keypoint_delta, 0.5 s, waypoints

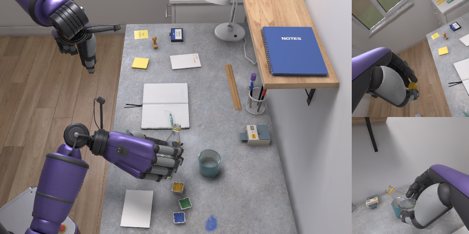R -28 1087 782, 66 63 42, 69 -27 -68, 49, tips 26 43 217, 36 118 219, 7 118 219, -22 117 213, -48 119 191. L -332 918 1056, 0 100 0, 30 0 -95, 19, tips 26 -59 217, 41 -105 219, 10 -104 218, -18 -75 98, -39 -73 89. Camera 1995, -1 76 65, 100 1 0

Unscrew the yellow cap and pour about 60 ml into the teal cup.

R582497469489544426472539455t502528493i500483496m501492498r501496499l500499500 L500500500495500515504500486t501475492i497514495m500512494r500500500l501500500
